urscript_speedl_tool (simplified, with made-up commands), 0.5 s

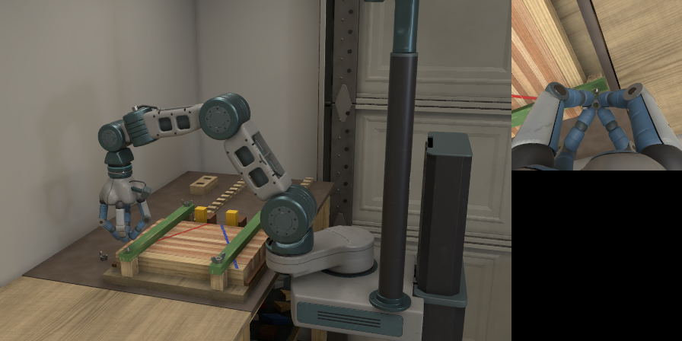R -342 547 1333, 0 100 0, -100 0 -9, 14, tips 0 -18 154, 16 0 153, 0 15 153, -16 0 153. Base. Camera 679, 0 27 96, 100 1 0

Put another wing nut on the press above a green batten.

speedl(in_tool([0.006, -0.005, 0.012, 0.00, 0.01, 0.01]), a=5)
rq_move(255)
set_thumb([0.000, 0.000, 0.000])
set_index([0.000, 0.000, 0.000])
set_middle([0.000, 0.000, 0.000])
set_ring([0.000, 0.000, 0.000])
set_base([0.000, 0.000, 0.000])
